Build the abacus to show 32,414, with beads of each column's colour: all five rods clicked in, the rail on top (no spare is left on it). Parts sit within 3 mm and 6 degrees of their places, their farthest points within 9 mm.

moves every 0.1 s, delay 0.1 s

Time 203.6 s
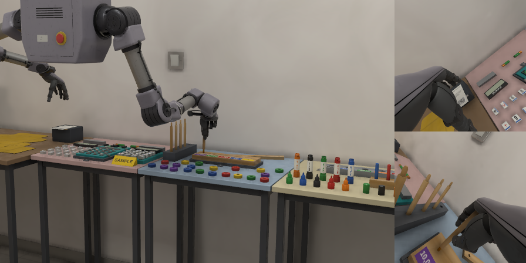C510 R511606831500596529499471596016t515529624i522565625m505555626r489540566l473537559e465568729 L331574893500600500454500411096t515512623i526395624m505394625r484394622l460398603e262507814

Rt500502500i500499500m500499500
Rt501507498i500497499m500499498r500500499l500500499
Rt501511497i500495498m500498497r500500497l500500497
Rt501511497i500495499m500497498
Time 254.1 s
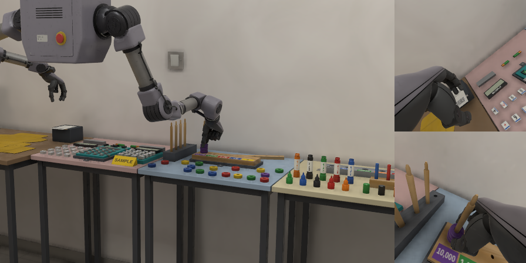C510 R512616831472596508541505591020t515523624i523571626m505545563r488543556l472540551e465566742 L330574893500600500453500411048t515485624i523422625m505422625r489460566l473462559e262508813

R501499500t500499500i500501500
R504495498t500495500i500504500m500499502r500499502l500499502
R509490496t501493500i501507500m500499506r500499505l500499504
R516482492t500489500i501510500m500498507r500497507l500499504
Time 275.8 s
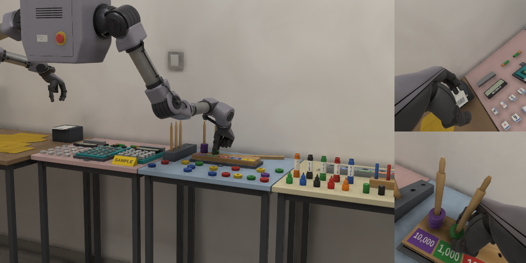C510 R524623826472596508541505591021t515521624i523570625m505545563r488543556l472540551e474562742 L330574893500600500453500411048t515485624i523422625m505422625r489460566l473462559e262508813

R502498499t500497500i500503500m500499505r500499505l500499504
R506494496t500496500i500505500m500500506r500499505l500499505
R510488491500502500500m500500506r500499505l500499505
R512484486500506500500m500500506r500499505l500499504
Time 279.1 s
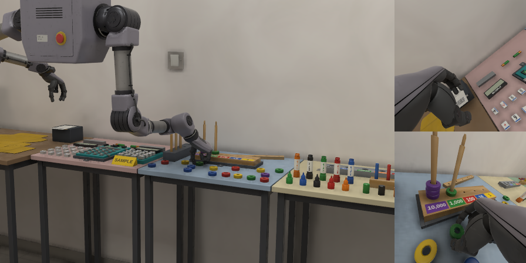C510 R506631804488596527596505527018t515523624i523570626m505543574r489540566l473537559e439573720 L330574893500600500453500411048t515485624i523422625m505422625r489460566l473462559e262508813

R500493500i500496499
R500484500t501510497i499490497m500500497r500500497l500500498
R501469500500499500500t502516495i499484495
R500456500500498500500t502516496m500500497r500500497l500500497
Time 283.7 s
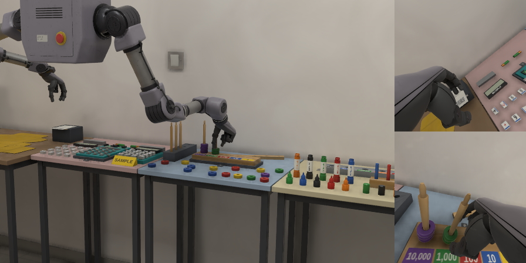C510 R529614823477596517570505571035t515513624i524581625m505543571r489541562l473537556e472564735 L330574893500600500453500412048t515485624i523422625m505422625r489460566l473462559e262508813

R512487494r500499503
R505495497m500500502
hold
hold
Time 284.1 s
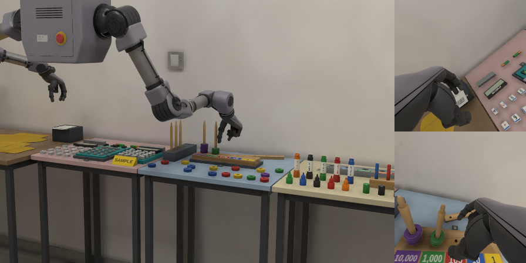C510 R534609821476596517570505571038t514510624i524584625m505543574r489540566l473538559e475563734 L331574893500600500453500412048t515485624i523422625m505422625r489460566l473462559e262508813

hold
Rt501499500
Rt500496501i500504501m500500507
Rt500489501i501512501m500506525
Rt500483500i501515501m500530545
Rt501483498i501514499m500552542
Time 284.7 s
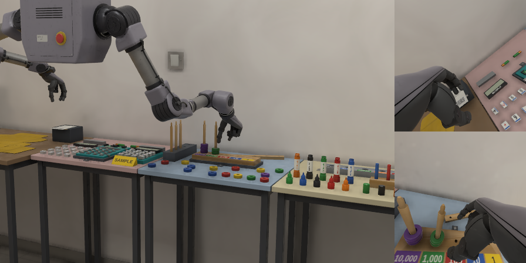C510 R534609821476596517570505571051t515502625i525592627m505545591r489540566l473538559e475563734 L330574893500600500453500412048t515485624i523422625m505422625r489460566l473462559e262508813

Ri501511498m500552524
Rm500537506
Rm500518500
hold
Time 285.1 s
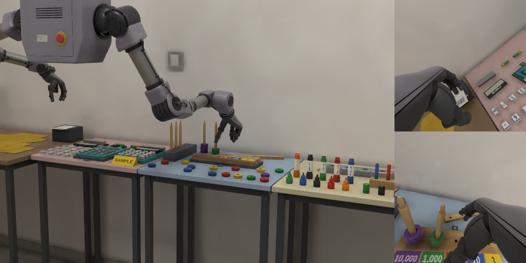C510 R534609821476596517570505571096t515489623i526604625m505602625r489540566l473538559e475563734 L330574893500600500453500411048t515485624i523422625m505422625r489460566l473462559e262508813

hold
hold
R500492500501498499500t500508502i500497501m500497500
R500482500502495498500t500511501i499494500m500493500
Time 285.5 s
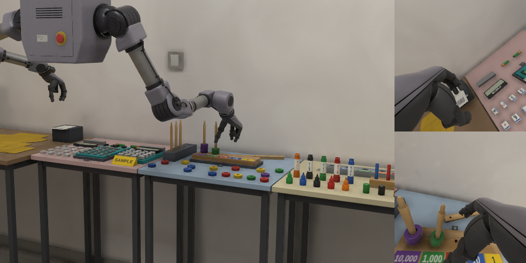C510 R534609821476596517570505571096t515488623i526604625m505606625r489540566l473538559e475563734 L330574893500600500453500411048t515485624i523422625m505422625r489460566l473462559e262508813

R499467500502490497500t500514501i499491500m500490500
R497458501503486496500t499512500i499490500m500489500
R492457504504484494500t499511500i499490500m500489500
R486462507505482494500t500511500i499490500m500489500
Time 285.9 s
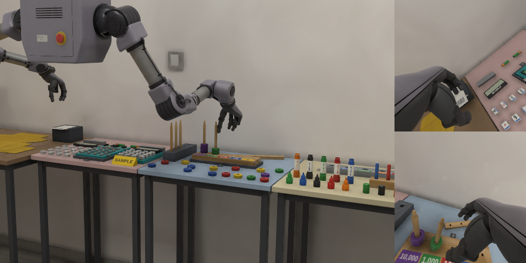C510 R532593822480596517556497583071t515506624i525591626m505593625r489540566l473538559e480561729 L331574893500600500453500412048t515485624i523422625m505422625r489460566l473462559e262508813

R480472510505482494500t500511500i499489500m500489500
R477479512505482494500t500512500i499489500m500489500
R472487515505481493500t500510500i499489500m500489500
R469493516505481493500t500509500i499489500m500489500
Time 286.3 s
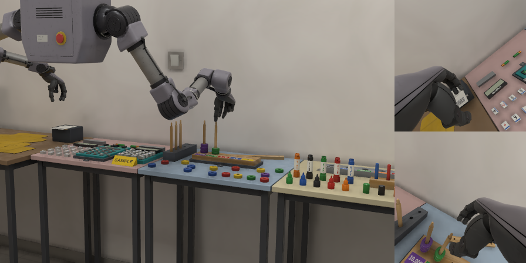C510 R523583827485597519531486594044t515519624i523577626m505579625r489540566l473538559e480561730 L331574893500600500453500411048t515485624i523422625m505422625r489460566l473462559e262508813

R467497517505482494500t500508500i499489500m500489500
R467499517505482494500t500502500i499494500m500495500
R467500517505482494500t500503500i500496500m500495500
R466501517505482494500t500502499i500497499m500498499
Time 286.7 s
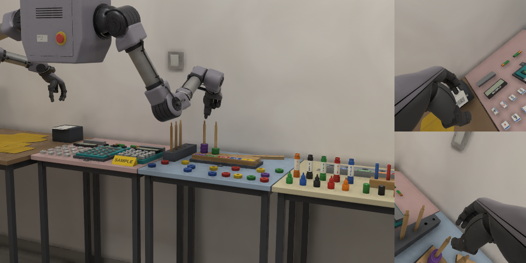C510 R509583834489597523504478597029t515525624i522568626m505570625r489540566l473538559e473564735 L330574893500600500453500411048t515485624i523422625m505422625r489460566l473462559e262508813

R465501518505482494500t501508498i500495499m500496499r500501498l500500499
R463501520504482494500t500501500i500499500m500498500r500501500l500500501
R459503522503485495500t500503500i500498500m500498500r500500499l500500499
R457505522503489496500t499497501i500502500m500500501r500500501l500500501
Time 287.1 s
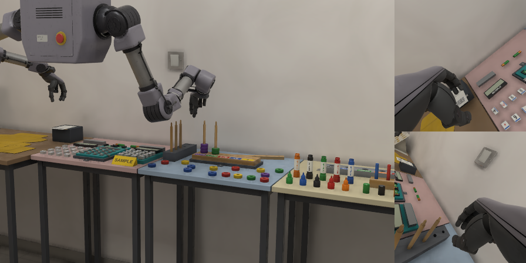C510 R496583841491596526480473594021t515529624i522565625m505566625r489540565l473538559e466566741 L331574892500600500453500411048t515485624i523422625m505422625r489460566l473462559e262508813

R464506518502494498500
R478505511r500500501
R491502505500499500500t500499500
hold
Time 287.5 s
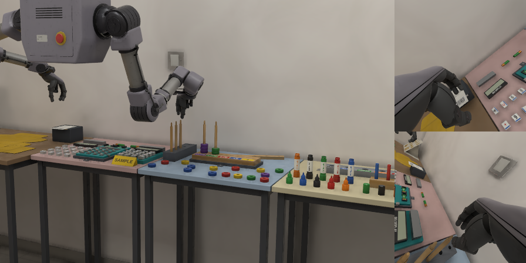C510 R483585848491596527472471592024t515527624i522566625m505567626r489540566l473538560e452567750 L330574893500600500453500411048t515485624i523422625m505422625r489460566l473462559e262508813

hold
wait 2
R501507500t500501500i500501500m500499499
R501516500t501505499i500499500m500497499r500500499l500500499
R500529500t500501500i500500501m500499500r500499500
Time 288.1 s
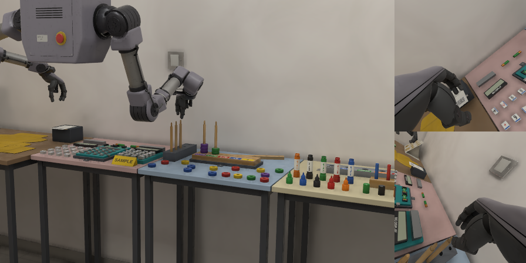C510 R483587848491596527471471591024t515528624i522567625m505566625r489540566l473538560e452568750 L330574893500600500453500411048t515485624i523422625m505422625r489460566l473462559e262508813

R500537500t500502500i500499500m500499500r500500499
R500541500t500505499i500497499m500498499r500500498l500500499
R500540499t500501500i500497499m500497500r500501500l500500501
R500531500t500503500i500496500m500496500r500500501l500500501
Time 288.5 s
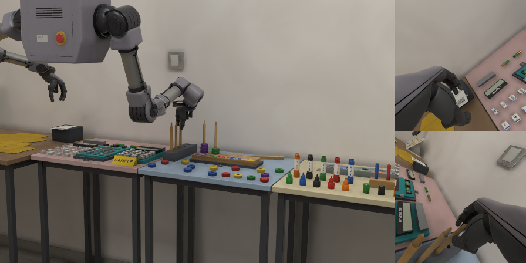C510 R484602848491596527472471592017t515532624i522564625m505564624r489540565l473538559e451568748 L330574893500600500453500411048t515485624i523422625m505422625r489460566l473462559e262508813

R500521500t500501501m500497501
R500510500t500502501i500497501m500496501
R500503500t500503500i500496500m500496500
Rt500504500i500496500m500495500
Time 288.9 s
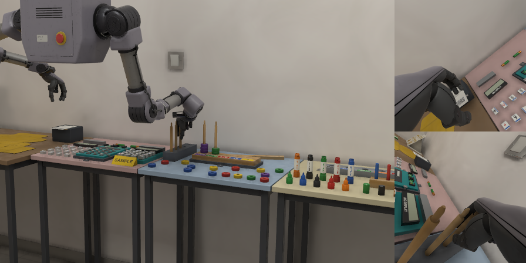C510 R483610848491596527472471591012t515533624i522561625m505560626r489540566l473538560e451568748 L330574893500600500453500412048t515485624i523422625m505422625r489460566l473462559e262508813

Rt500505500i499495500m500494500
Rt500498500i500502500m500504500
Rt500493500i501507500m500509500
Rt500490499i501511499m500513499
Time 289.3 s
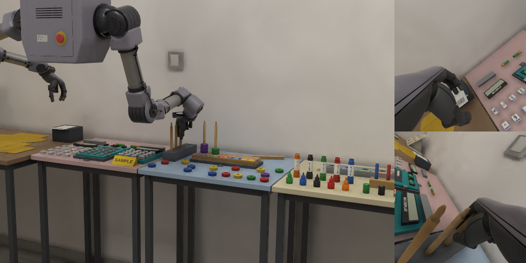C510 R484610848491596527472471592009t515534625i521559625m505558626r489540566l473538560e451568748 L330574893500600500453500411048t515485624i523422625m505422625r489460566l473462559e262508813

Rt500493500i501507500m500508500
Rt500497500i500503500m500502500
hold
Rt500501500i500499500
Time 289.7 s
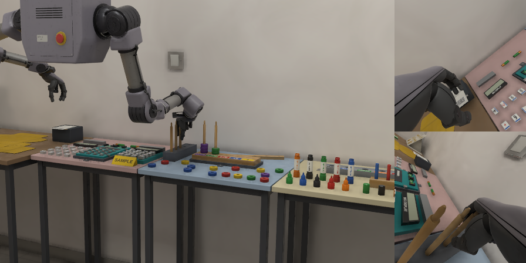C510 R483610848491596527472471592026t515526624i522567625m505567625r489540566l473538560e451568748 L330574893500600500453500411048t515485624i523422625m505422625r489460566l473462559e262508813

hold
hold
R500494500
R500488500
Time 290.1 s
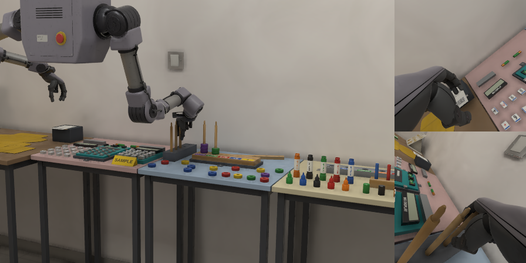C510 R483610848491596527472471592024t515527624i522567625m505566625r489540566l473538560e451568748 L330574893500600500453500412048t515485624i523422625m505422625r489460566l473462559e262508813

R500479500
R500473500
R500470500
R500469500
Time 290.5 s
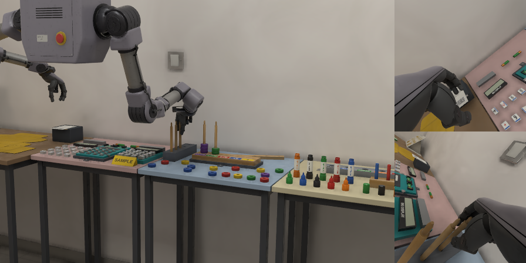C510 R483601848491596527472471592024t515527624i522567625m505566625r489540566l473538560e451568748 L330574893500600500453500412048t515485624i523422625m505422625r489460566l473462559e262508813

R500470500
R500471500
R500476500
R500483500
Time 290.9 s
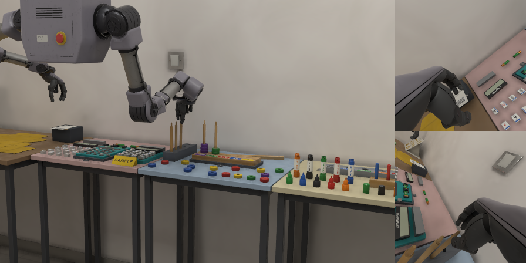C510 R483588848492596527472471592024t515527624i522567625m505566625r489540566l473538560e452568750 L330574893500600500453500412048t515485624i523422625m505422625r489460566l473462559e262508813

R500492500
hold
hold
hold
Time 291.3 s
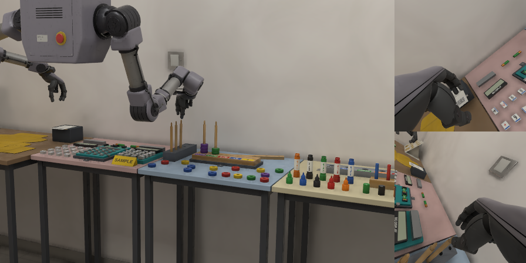C510 R483585848491596527472471592024t515527624i522567625m505566625r489540566l473538560e452567750 L330574893500600500453500411048t515485624i523422625m505422625r489460566l473462559e262508813

hold
R500500498
R500500497
R499500497
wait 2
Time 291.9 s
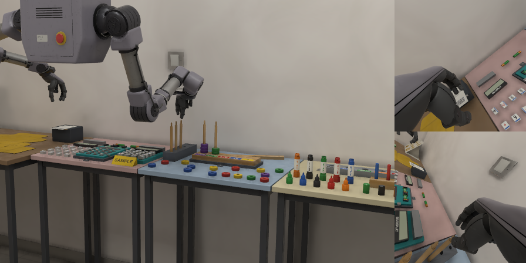C510 R483585847491596527472471591024t515527624i522567625m505566625r489540566l473538560e452568749 L330574893500600500453500411048t515485624i523422625m505422625r489460566l473462559e262508813

hold
hold
R502507503499500500500t500502500m500499500
R503515505498500501500t500507499i500497500m500496499r500500499l500500498
R502527505t500501500i500499500m500499500r500500501l500500499
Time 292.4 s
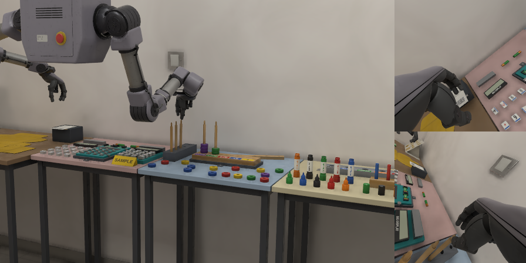C510 R484587848491596526472472592023t515528624i522566625m505566625r489540566l473538560e452568750 L330574893500600500453500412048t515485624i523422625m505422625r489460566l473462559e262508813

R501537502t500501500i500499500m500499500r500500501l500500501
R500542499499500500500t500502500i500497500m500496500l500500501
R500541499t500504500i500495500m500495500
R500532500m500495500r500500499
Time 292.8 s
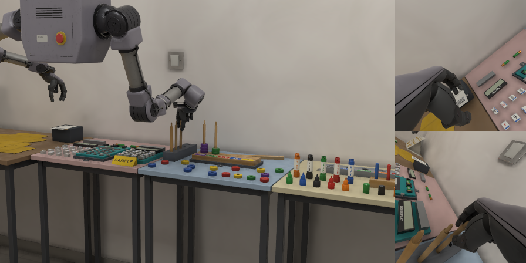C510 R484602848490596525472474592016t515531624i522564625m505562625r489540567l473538560e452568749 L330574892500600500453500411048t515485624i523422625m505422625r489460566l473462559e262508813

R499522499t500504500i500495500m500495500
R500510499t500504500i500495500m500495500
Ri500495500m500495500
Rt500499500i500498500m500497500
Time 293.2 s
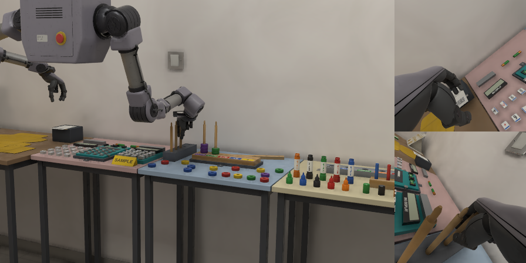C510 R484610848490596525472474592007t515536624i521558626m505556626r489540566l473538560e452568749 L330574893500600500453500411048t515485624i523422625m505422625r489460566l473462559e262508813

R500500500t500504499i500498499m500499499
R500499500t501509497i500497498m500498498r500500498l500500498
R500493500t501513496i500495498m500496497r500500497
R500484501t501511496r500500497l500500497
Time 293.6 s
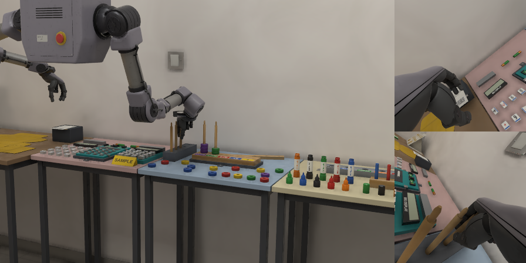C510 R484609848490596525472474592005t515537624i521557625m505556625r489540564l473538558e452568749 L330574893500600500453500411048t515485624i523422625m505422625r489460566l473462559e262508813

R500473501t501510497m500495498r500500497
R502466502i500494498r500500497l500500498
R509470504l500500498
R518478506r500500497l500500498
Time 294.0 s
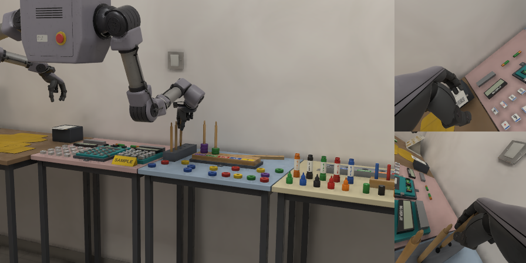C510 R485597849491596525472474592004t515537624i521557625m505555625r489540561l473538556e453567750 L330574893500600500453500412048t515485624i523422625m505422625r489460566l473462559e262508813

R533488510500501500500
R546494511500502500500r500501497l500501498
R553498504500505500500
R554499495500508499500
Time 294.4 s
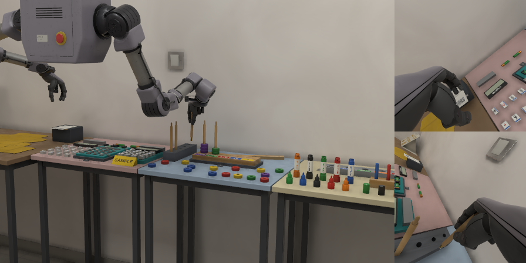C510 R503594852491596525475474593004t515537624i521557625m505555625r488541557l473538553e467561754 L331574893500600500453500412048t515485624i523422625m505422625r489460566l473462559e262508813

R552500485499510499500r500501499l500501498
R550500479499512499500
R549501475499513498500
R545503471499512498500r500501499l500501499
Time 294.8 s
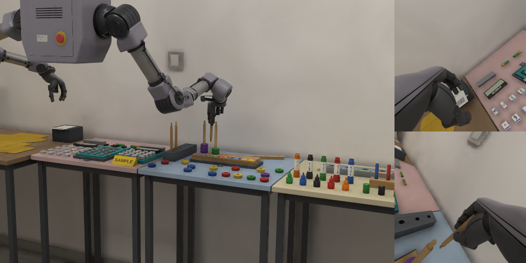C510 R524594845497597525490475596004t515537624i521557625m505555625r488542556l472539551e478558748 L331574893500600500453500412048t515485624i523422625m505422625r489460566l473462559e262508813

R536504466499509499500
R525506462499506500500
R513507461500504499500
R505508462
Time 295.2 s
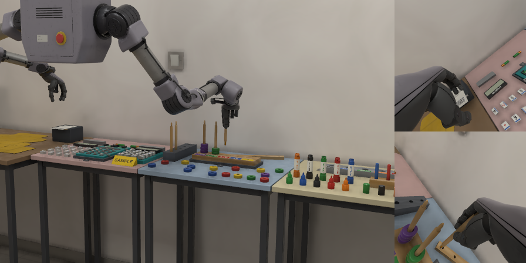C510 R536596830500597524500476597004t515537624i521557625m505555625r488543556l472540551e485557734 L331574893500600500453500412048t515485624i523422625m505422625r489460566l473462559e262508813

R501507469500500500500
R501504478
R501501490
hold
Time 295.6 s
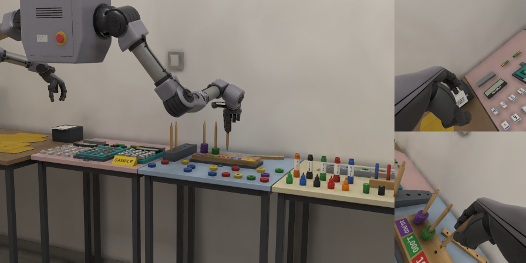C510 R536598820500597524500476597004t515537624i521557625m505555625r488543556l472540551e487556722 L331574893500600500453500412048t515485624i523422625m505422625r489460566l473462559e262508813

hold
hold
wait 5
R500505500
R500509499
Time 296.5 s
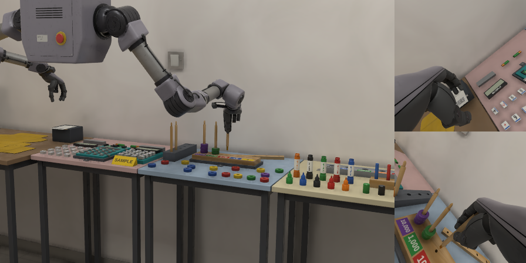C510 R536598820500597524500476597004t515537624i521557625m505555625r488543556l472540551e487556723 L330574893500600500453500412048t515485624i523422625m505422625r489460566l473462559e262508813

R499512499
R500512499
R500511500
R500510500
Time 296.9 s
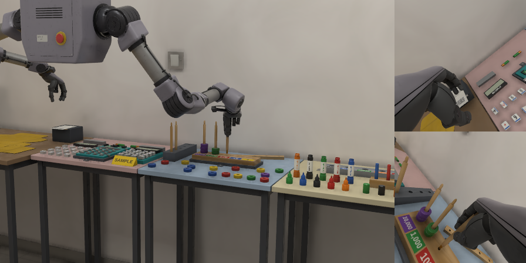C510 R536603819500597524500476597004t515537624i521557625m505555625r488543556l472540551e485557724 L330574893500600500453500411048t515485624i523422625m505422625r489460566l473462559e262508813

R500508500
R500506500
hold
hold
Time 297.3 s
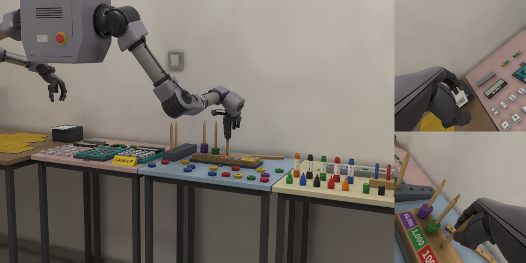C510 R536606819500597524500476597004t515537624i521557625m505555625r488543556l472540551e485558724 L330574893500600500453500411048t515485624i523422625m505422625r489460566l473462559e262508813

R500500500
hold
R500501500
R500505500
R500510500
R499514498
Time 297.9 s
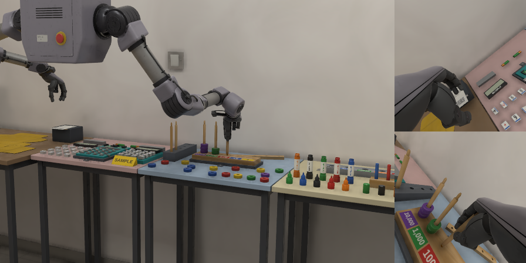C510 R536607820500597524500476597004t515537624i521557625m505555625r488543556l472540551e484558725 L330574893500600500453500411048t515485624i523422625m505422625r489460566l473462559e262508813

R498515496
R496518494
R496519494
R495518493
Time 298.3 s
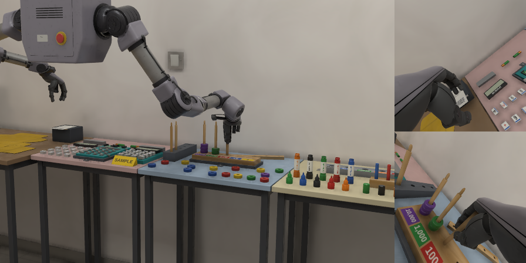C510 R536610819501597525500475597003t515539623i521559625m505554624r488543556l472540551e483559725 L331574893500600500453500412048t515485624i523422625m505422625r489460566l473462559e262508813

hold
R495517494
hold
R495516494
R496511496
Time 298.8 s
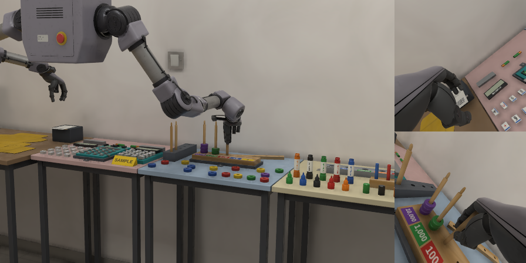C510 R536610819500597525500475597002t515539623i521559626m505554624r488543556l472540551e483559724 L331574893500600500453500411048t515485624i523422625m505422625r489460566l473462559e262509813

R497506497
R498501499
R499496501
R499496501
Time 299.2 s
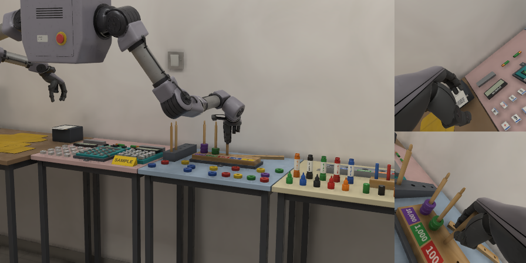C510 R536610819500597524500476597003t515539623i522559626m505554625r488543556l472540551e484559725 L331574893500600500453500411048t515485624i523422625m505422625r489460566l473462559e262509813

R500496502
hold
hold
hold
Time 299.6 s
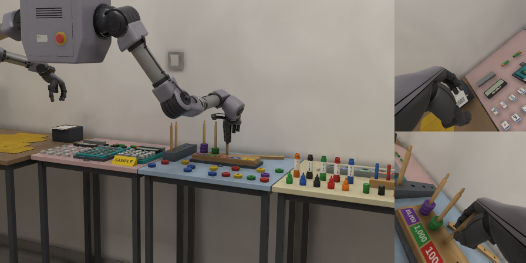C510 R536609819500597524500476597003t515539624i521559626m505554625r488543556l472540551e484558725 L330574893500600500453500412048t515485624i523422625m505422625r489460566l473462559e262508813

R500499500
R500500501t501506498i500494499
R500501501t500502499i500498499m500499499
R500501501t500499500i500501500m500501500
hold
